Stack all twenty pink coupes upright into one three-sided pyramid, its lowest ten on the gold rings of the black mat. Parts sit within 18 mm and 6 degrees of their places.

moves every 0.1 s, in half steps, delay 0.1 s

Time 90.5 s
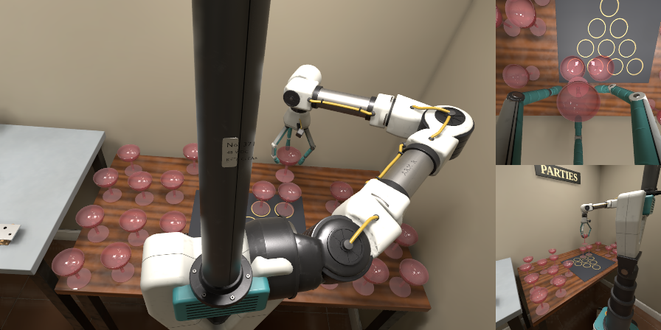C545 R542687451501600501414500551075t500457700i538522699m462522700e609603391

R362498452
R366500454
R371502456
R393504461e436492541
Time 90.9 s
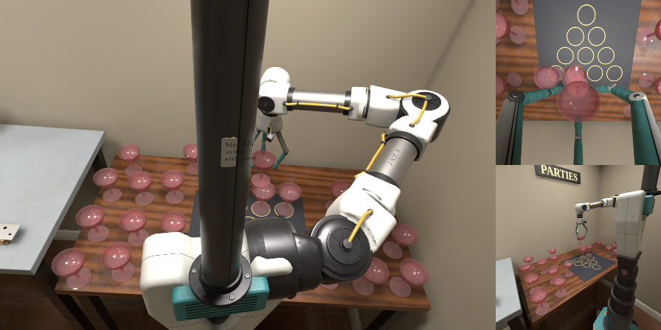C545 R520688443501600500414500551075t500457700i538522699m462522700e597600400

R417502470e449492530
R445498480e468496518
R469498487e484500509
R486498493i495498499m505497499e495498502
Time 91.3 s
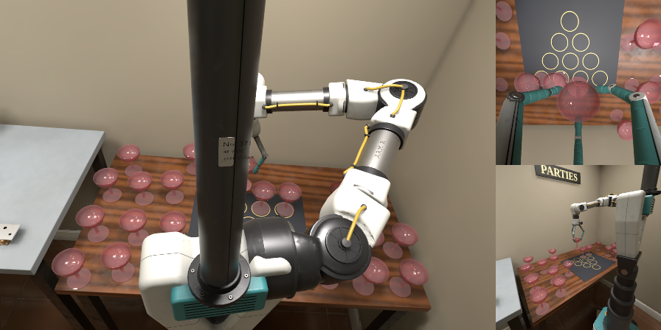C545 R507688439500600500414500551075t500457700i538522699m462522700e590599404

hold
hold
hold
hold
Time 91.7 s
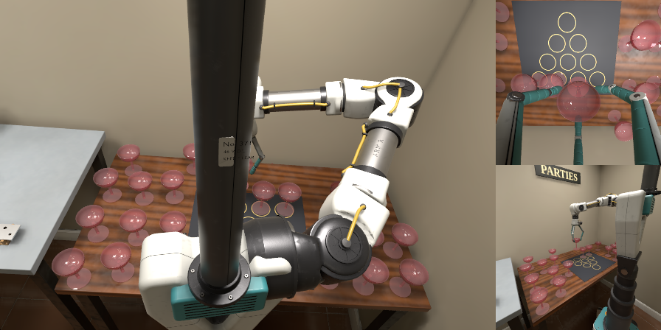C545 R506689439500600500414500551075t500457700i538522699m463521699e590598404

R499518497
R499544497
R499580497
R499606497
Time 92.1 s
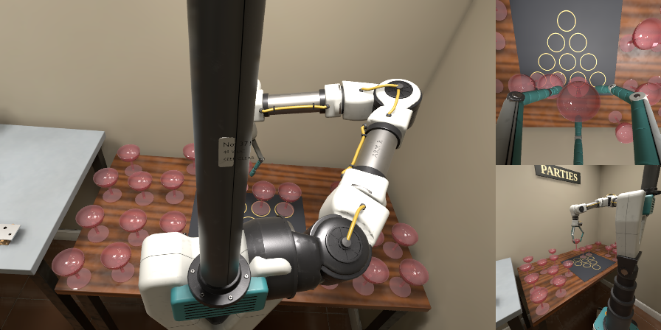C545 R506694439500600500414500551075t500457700i538522699m463521699e589601405

R499616497
R497612497500500500500e489554517
R497592497
R499568497
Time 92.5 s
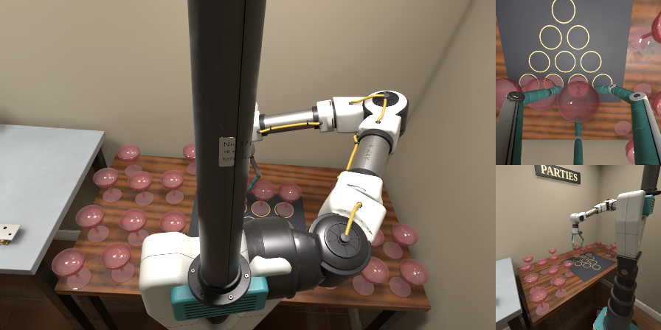C545 R506713439500600500414500551075t500457700i538522699m462521699e587610408

R499544497
R499524497
hold
R499502497
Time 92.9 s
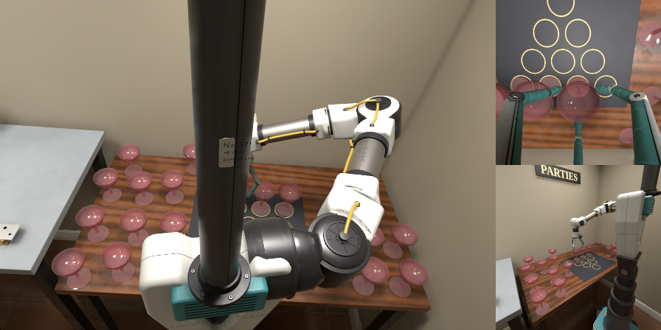C545 R506719439500600500414500551074t500457700i538522699m462521699e587613409

hold
R499498497
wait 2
Rt500502500i498498500m502498500
R499498497t500501500i500500501m500500501
Rt500499500i501501500m499501500
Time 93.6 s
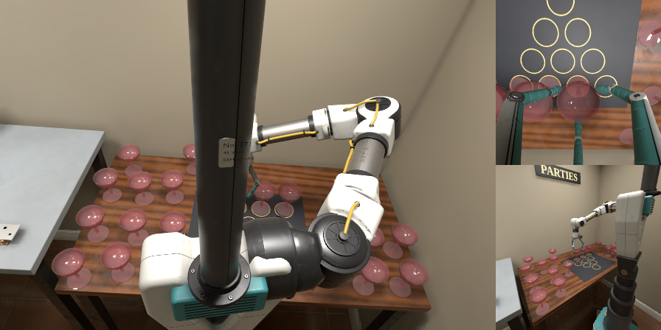C545 R506719439500600500414500551076t500456700i539522700m462522700e587613409

Rt500498500i501501500m499501500
R499492497t500497500i502501499m498501499
R499484497t500497500i502501500m497501500
R498468499t500495500i503502500m496503500
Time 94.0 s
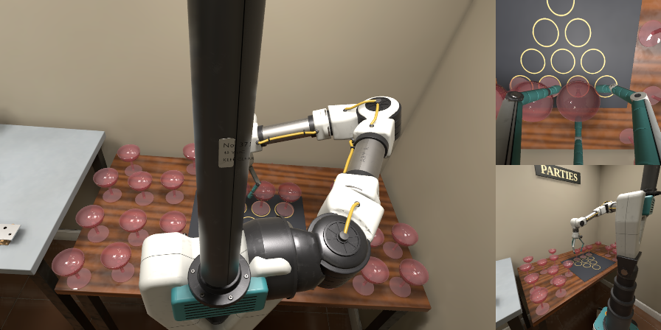C545 R507718439500600500414500551081t500453700i541524699m460523699e587613409

R499454497t500497500
R499440497i502501500
R499436497
R499446497
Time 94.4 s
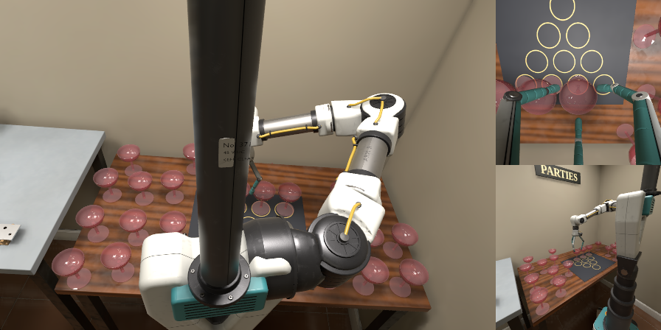C545 R507710439500600500414500551087t500450700i543525699m457525700e588610407

R499464497
R497480497
hold
hold
